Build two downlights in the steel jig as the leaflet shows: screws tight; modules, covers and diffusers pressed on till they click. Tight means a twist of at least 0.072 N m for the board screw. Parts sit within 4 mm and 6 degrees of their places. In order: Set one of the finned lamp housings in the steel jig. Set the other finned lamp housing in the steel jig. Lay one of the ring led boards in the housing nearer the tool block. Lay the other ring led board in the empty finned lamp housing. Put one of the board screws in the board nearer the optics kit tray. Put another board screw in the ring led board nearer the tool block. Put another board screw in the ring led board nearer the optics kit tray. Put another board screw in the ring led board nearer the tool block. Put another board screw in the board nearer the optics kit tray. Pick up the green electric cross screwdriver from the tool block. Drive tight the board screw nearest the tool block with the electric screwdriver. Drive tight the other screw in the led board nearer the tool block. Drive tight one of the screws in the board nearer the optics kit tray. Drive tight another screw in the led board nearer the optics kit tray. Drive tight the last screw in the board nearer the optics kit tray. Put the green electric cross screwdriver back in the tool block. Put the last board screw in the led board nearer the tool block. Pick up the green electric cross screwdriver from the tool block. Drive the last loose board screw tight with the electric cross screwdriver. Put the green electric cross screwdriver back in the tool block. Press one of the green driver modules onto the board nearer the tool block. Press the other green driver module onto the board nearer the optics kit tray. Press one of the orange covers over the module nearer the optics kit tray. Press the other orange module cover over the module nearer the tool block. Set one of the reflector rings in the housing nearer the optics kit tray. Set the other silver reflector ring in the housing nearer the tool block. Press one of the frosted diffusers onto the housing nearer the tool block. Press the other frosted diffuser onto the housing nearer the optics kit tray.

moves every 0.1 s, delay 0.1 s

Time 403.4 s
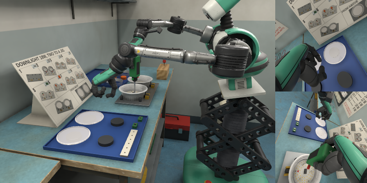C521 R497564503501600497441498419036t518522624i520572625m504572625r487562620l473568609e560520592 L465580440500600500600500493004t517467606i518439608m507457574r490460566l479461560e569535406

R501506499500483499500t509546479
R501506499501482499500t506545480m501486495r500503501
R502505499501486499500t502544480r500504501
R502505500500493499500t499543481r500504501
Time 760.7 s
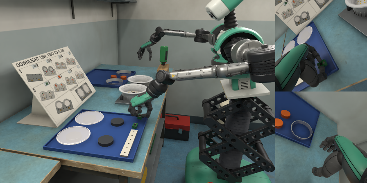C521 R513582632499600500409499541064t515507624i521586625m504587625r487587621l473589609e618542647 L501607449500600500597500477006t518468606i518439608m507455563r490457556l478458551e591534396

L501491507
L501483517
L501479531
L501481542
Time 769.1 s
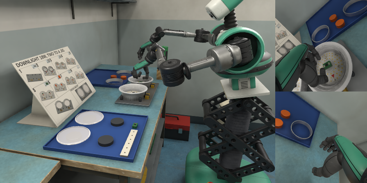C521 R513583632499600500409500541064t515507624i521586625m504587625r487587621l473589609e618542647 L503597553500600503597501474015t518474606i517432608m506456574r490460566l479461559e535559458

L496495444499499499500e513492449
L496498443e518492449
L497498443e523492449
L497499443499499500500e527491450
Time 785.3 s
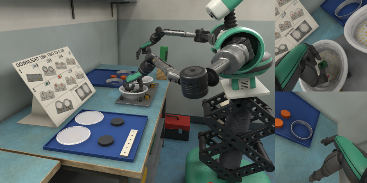C521 R513583632500600500409500541096t515488623i524605624m507606625r490540566l479539560e618542647 L493601512499600503597502475014t517474606i518432608m506456574r490460566l479461559e549558425

L490474473499498500500
L485480461499497499500
L482487454500497499500
L481491451500497500500
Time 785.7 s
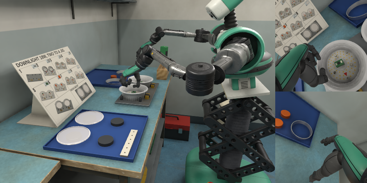C521 R513582632499600500409500541096t515488623i524605624m507606625r490540566l478539559e618542647 L488591500500600502598501479014t517474606i518432608m506456574r490460566l479461559e552553419

L481491450500496500500e519486480
L481490451499496500500e517486483
L481490451499497500500
L481491451499497500500
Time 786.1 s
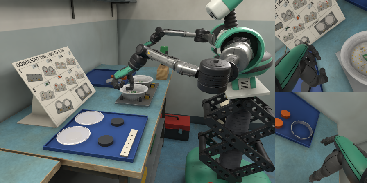C521 R513582632499600500409499541096t515488623i524605624m507606625r490540566l478539559e618542647 L480587479500600501599501483014t517474606i518432608m506456574r490460566l479461559e560548411

L481491451500496500500
L481491451500496500500
L481491451499497500500
L482491453499497500500
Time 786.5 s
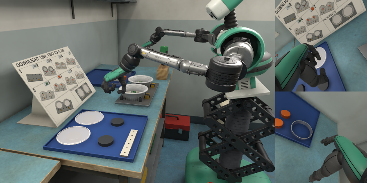C521 R513583632499600500409500541096t515488623i524605624m507606625r490540566l478539559e618542647 L472584458500600501599500488014t517474606i518432608m506456574r490460566l479461559e566545406

L483491456499497500500
L486493464500497500500
L490495474500498500500
L495497486
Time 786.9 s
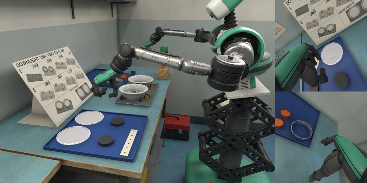C521 R513582632499600500409499541096t515488623i524605624m507606625r490540566l478539559e618542647 L466581442500600501600500492014t517474606i518432608m506456574r490460566l479461559e567544405

L498498495
hold
hold
hold
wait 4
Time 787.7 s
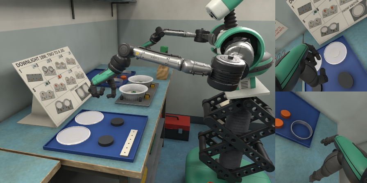C521 R513583632499600500409500541096t515488623i524605624m507606625r490540566l478539559e618542647 L465580439500600500600500493014t517474606i518432608m506456574r490460566l479461559e567544405

Re500493500
Re500487500
Re500485500
R500499500e500485500
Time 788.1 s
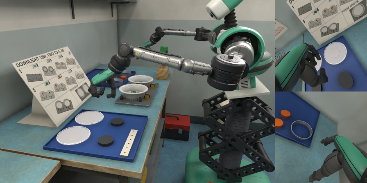C521 R513583632500600500409500541096t515488623i524605624m507606625r490540566l478539559e618539647 L465580439500600500600500493014t517474606i518432608m506456574r490460566l479461559e567544405

Re501485500
Re502485500
Re500485499 Le500497500
Re500485499
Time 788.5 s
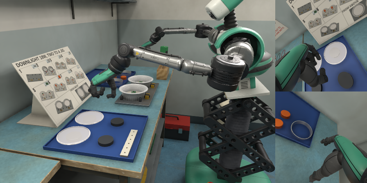C521 R513583632500600500409500541096t515488623i524605624m507606625r490540566l478539559e618533647 L465580439500600500600500493014t517474606i518432608m506456574r490460566l479461559e567544405

Re500483498 Le500499500
Re499484497 Le500501500
R499499499e499481496
Re499485497
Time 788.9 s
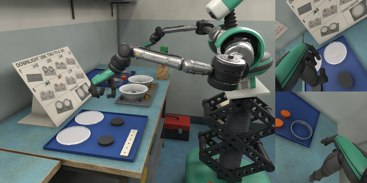C521 R513583632500600500409500541096t515488623i524605624m507606625r490540566l478539559e618527646 L465580439500600500600500493014t517474606i518432608m506456574r490460566l479461559e567544405

R500499500
hold
hold
hold
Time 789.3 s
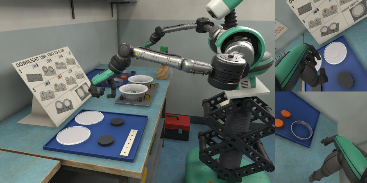C521 R513583632500600500409500541096t515488623i524605624m507606625r490540566l478539559e618523645 L465580439500600500600500493014t517474606i518432608m506456574r490460566l479461559e567543405

hold
R501499500
R500499499t500507501i500497501m500498500e500508501 Le498506500
R493502493500504501500t500512501i500492501m500492500e491506499
R485506486500508500500t500516501i500488501m500488500e479504496
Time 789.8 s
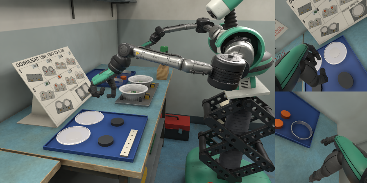C521 R513582632500600500409500541096t515489623i524605625m507606625r490540566l478539559e618524645 L465580439500600500600500493014t517474606i518432608m506456574r490460566l479461559e567544405

R475505477500511500500t500513500m500488500
R471510471500514500500t500513500m500488500
R467511466500516500500t500507500i500494499m500488500
R465512465500517500500t500507500i500490499m500488500
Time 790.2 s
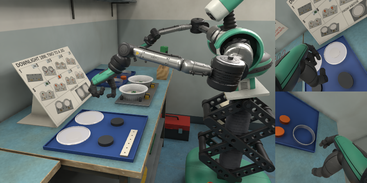C521 R504586624500600500416500554071t515507624i524592626m507592625r490540566l478539559e604523641 L465580439500600500600500493014t517474606i518432608m506456574r490460566l479461559e567544405

R464512465500517501500i500490500m500495500e447497464
R464512466500517501500i500496500m500496500e449500459
R466511468501517501500t500501500m500499500
R470513470500515500500t500507500i499497500m500495500r500500499l501500499
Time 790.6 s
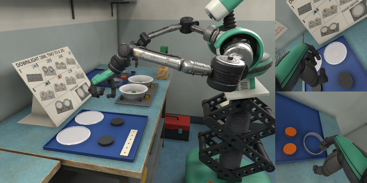C521 R489591610500600500432500573054t515513624i524583626m507582625r490540566l478539559e582522627 L465580439500600500600500493014t517474606i518432608m506456574r490460566l479461559e567544405

R476511475500512500500t500501500i500499500m500499500r500500499l501500500
R484512482500509500500t500499500i500498500r500501500
R492508491r500500501l500500501
R497503497500501501500i500499500
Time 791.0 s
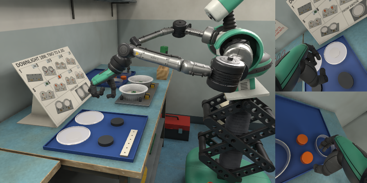C521 R479596599500600500447500585050t515516624i524581626m507580625r490540566l479539559e569527611 L465580439500600500600500493014t517474606i518432608m506456574r490460566l479461559e567545405

hold
hold
hold
R500499500e499491495
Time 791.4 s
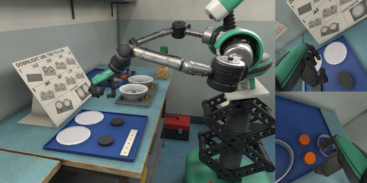C521 R478597598500600500448500585052t515514624i524580626m507580625r490540567l479539560e568528610 L465580439500600500600500493014t517474606i518432608m506456574r490460566l479461559e567545405

Re498483490
R500498500e498481488
R500499499e498483487
Re499485488
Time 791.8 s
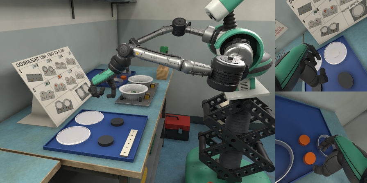C521 R478597598500600500448500585052t515514624i524580626m507580625r490540567l479539560e568523607 L465580439500600500600500493014t517474606i518432608m506456574r490460566l479461559e567545405

hold
hold
hold
hold
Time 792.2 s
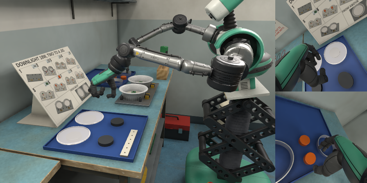C521 R478597598500600500448500585052t515514624i524580626m507580625r490540567l479539560e567519604 L465580439500600500600500493014t517474606i518432608m506456574r490460566l479461559e567544405

hold
R497507497
R494515495e493517496
R494520495e493522498
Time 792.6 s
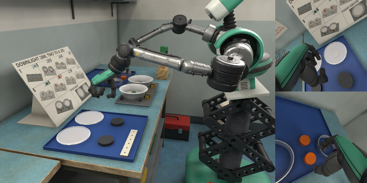C521 R478597598500600500448500585052t515514624i524580626m507580625r490540567l479539560e567520604 L465580439500600500600500493014t517474606i518432608m506456574r490460566l479461559e567544405

R496520498e496520501
R498516499e498516502
R500512500e499512502
R501506500e500506502
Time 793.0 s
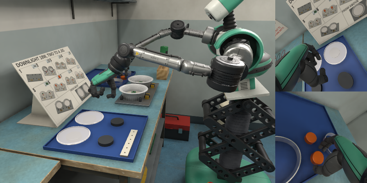C521 R475605596500600500448500585052t515514624i524580626m507580625r490540567l479539560e565528603 L465580439500600500600500493014t517474606i518432608m506456574r490460566l479461559e567545405

hold
hold
hold
Rt500503500i500497500m500497500
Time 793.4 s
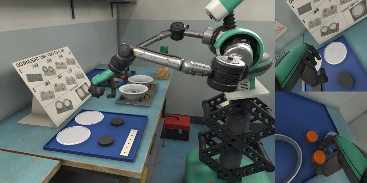C521 R475608596500600500448500585052t515514624i524580626m507580625r490540567l479539560e565530604 L465580439500600500600500493014t517474606i518432608m506456574r490460566l479461559e567545405

Rt500505500i500495500m500495500
R500500500i500495500m500495500
Rt500504500i500494500m500495500
Rt500504500i500494500m500495500
Ri500494500m500495500
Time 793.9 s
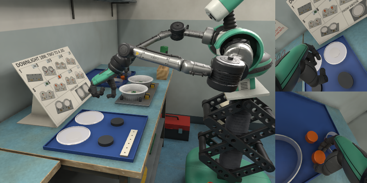C521 R475608596500600500448500585043t515518624i524576626m506575625r490540567l479539560e565530604 L465580439500600500600500493014t517474606i518432608m506456574r490460566l479461559e567545405

Rt500499500i500499500m500495500
Rm500495500
Rt501508499i499495499m500497499r500500499l500500499
Rt501518497i499491498m500495498r500500497l500500497
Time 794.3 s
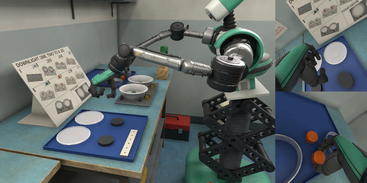C521 R475608596500600500448500585039t515517624i524572626m506570626r490540567l479539560e565530604 L465580439500600500600500493014t517474606i518432608m506456574r490460566l479461559e567545405

Rt501515497i499493498m500497498l501500497
Rt501515497i499492498m500495498r500500497
Rt501515497m499494498r500500497l501501498
Ri499491498r500500497l500500498
Rt501515497r500500497l500500498
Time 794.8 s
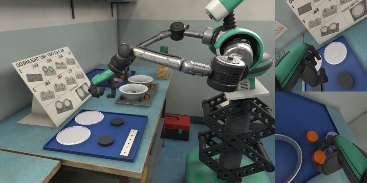C521 R475608596500600500448500585035t515520624i524571625m507570625r490540563l479539557e565530604 L465580439500600500600500493014t517474606i518432608m506456574r490460566l479461559e567545405

Rt501516497i499490498m500493498r500500497l500500498
R500497500l500501498
R500495500t501517497r500501497l500501498e501501503
R501494500l500501498e502503505
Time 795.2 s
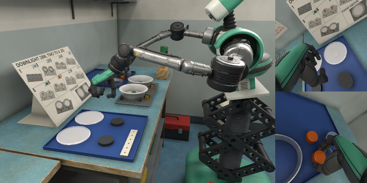C521 R475608596500600500448500585035t515520624i524571625m506570625r490540560l479540554e565530604 L465580439500600500600500493014t517474606i518432608m506456574r490460566l479461559e567545405

R501495501t502518496l500501498e501503504
R500493501i499490498m500492498r499501499
R501494500t502519496l500501499
R500494500m500492497r500501499
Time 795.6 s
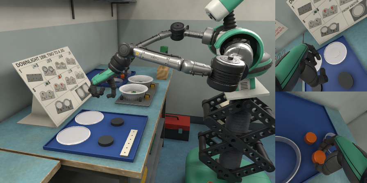C521 R475605596500600500448500585035t515521624i524571625m506570625r490541557l478541552e565531605 L465580439500600500600500493014t517474606i518432608m506456574r490460566l479461559e567545405

hold
Rt502520495i498489497r500501499
Rr499501499
R500498499t502521495i498488497m500491497
